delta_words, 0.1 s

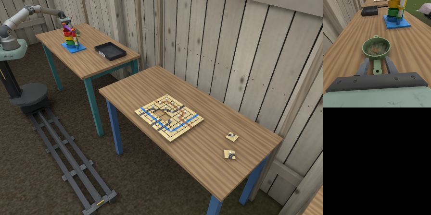R -1076 976 2641, 58 47 -66, -75 0 -66, 46. Base. Camera 1809, 0 64 77, 100 0 0

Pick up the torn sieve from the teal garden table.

R right 6 down 20 near 5 tipaway 0 B500500500
